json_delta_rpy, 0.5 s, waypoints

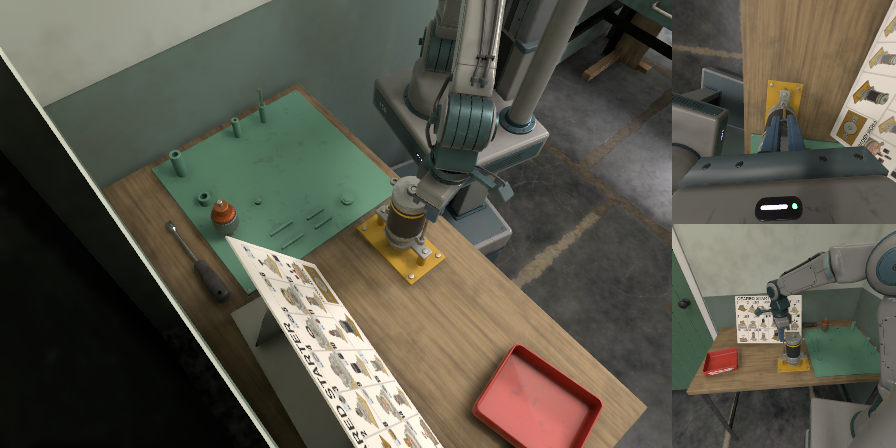R 333 371 184, 0 0 -100, 91 43 0, 9. Camera 701 711 910, -24 -46 -86, -90 44 1

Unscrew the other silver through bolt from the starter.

{"arm": {"position": {"x": 0.4, "y": -0.7, "z": -0.2}, "rotation": {"roll": 0.0, "pitch": 0.0, "yaw": 5.3}, "grip": 0.22}}
